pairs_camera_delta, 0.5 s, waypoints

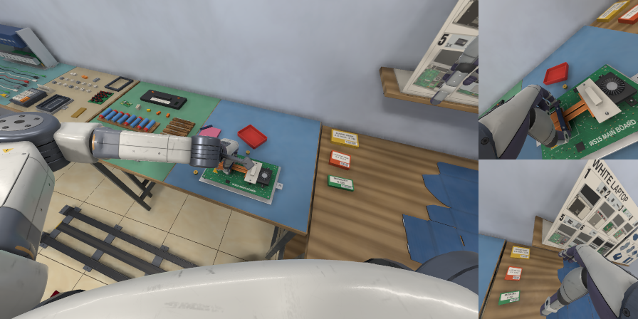R 416 -147 350, 0 59 81, 73 -55 40, 96, tips 15 -12 123, 21 106 124, 4 106 125, -13 107 122, -28 104 102. L -28 14 621, 1 56 83, -34 78 -53, 35, tips 15 -11 124, 14 -79 125, 6 -44 64, -9 -41 57, -21 -40 52. Base. Head -5 54. Camera 563, 0 -59 -81

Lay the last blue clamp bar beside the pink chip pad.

R: rotation rx=+0.0 ry=-0.4 rz=-0.5 | L: position x=+0 y=-10 z=-14 grip=-14 thumb thumb_x=+1 thumb_y=-19 thumb_z=-3 index index_x=+2 index_y=+18 index_z=-3 middle middle_x=+0 middle_y=+0 middle_z=-1 ring ring_x=-1 ring_y=-2 ring_z=-2 little little_x=+0 little_y=-1 little_z=-1 | head pan=+0.2 tilt=+0.0
